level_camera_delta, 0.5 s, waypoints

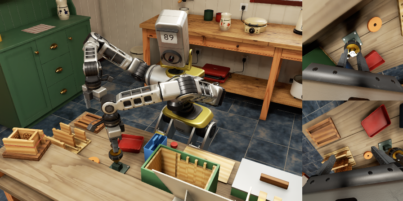R -265 696 1061, 0 100 0, 79 0 -61, 110. L -167 752 866, 0 100 0, -32 0 95, 27. Base. Camera 1687, -1 52 85, 100 2 0

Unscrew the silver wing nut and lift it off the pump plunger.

R500500500 L502476509500434500503 B500500500
